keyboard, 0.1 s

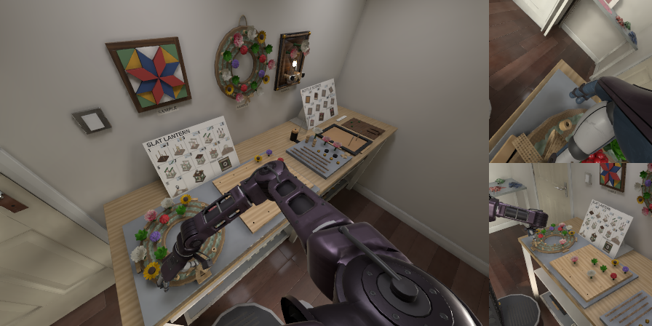R -206 630 133, 2 100 3, -81 3 -59, 81, tips 12 -17 101, 20 89 104, 5 90 105, -8 34 55, -18 33 50. Base. Head -26 44. Camera 710, 0 69 72, 100 0 0

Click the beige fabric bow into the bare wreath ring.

> r3 x2 thumb 0 2 0
